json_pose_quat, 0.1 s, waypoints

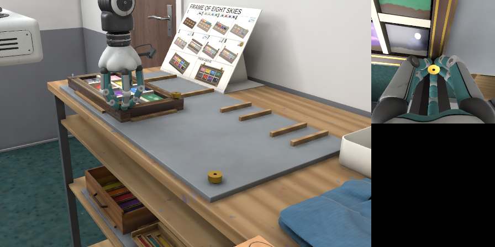R 381 39 61, 0 0 -100, -73 -68 0, 21, tips 0 -17 147, 17 -6 146, 11 16 146, -10 15 146, -16 -5 146. Base. Camera -13 -855 369, 52 78 -36, 83 -55 0
{"arm": {"position": [0.381, 0.039, 0.061], "rotation": [0.001, -0.917, 0.398, 0.002], "gripper": 0.021, "thumb": [0.000, -0.017, 0.147], "index": [0.017, -0.006, 0.146], "middle": [0.011, 0.016, 0.146], "ring": [-0.010, 0.015, 0.146], "little": [-0.016, -0.005, 0.146]}, "base": [0.000, 0.000, 0.000]}

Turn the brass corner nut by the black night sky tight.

{"arm": {"rotation": [0.001, -0.830, 0.558, 0.002], "gripper": 0.020, "thumb": [0.000, -0.018, 0.147], "index": [0.018, -0.006, 0.146], "middle": [0.011, 0.017, 0.146], "ring": [-0.011, 0.015, 0.146], "little": [-0.016, -0.006, 0.146]}}
